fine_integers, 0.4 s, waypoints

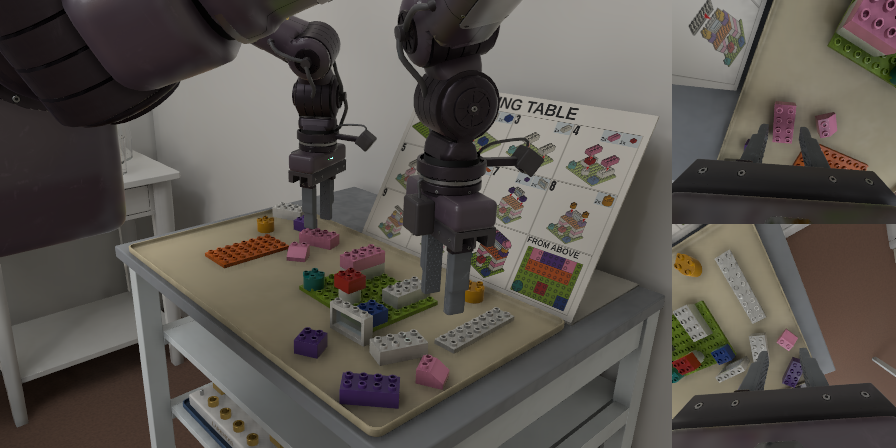R 426 -216 111, 0 0 -100, -35 -94 0, 42. L 568 182 54, 0 1 -100, -94 -34 0, 42. Base. Camera -60 -610 422, 60 72 -35, 77 -64 0
42551,-21587,11104,-30910,5515,-69,4155,56781,18218,5406,-25679,18000,20,4154,0,0,0

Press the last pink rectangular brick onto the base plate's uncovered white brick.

42539,-21592,11100,-30903,5512,-63,4155,56854,18115,5051,-25678,18001,15,4154,-14,11,1
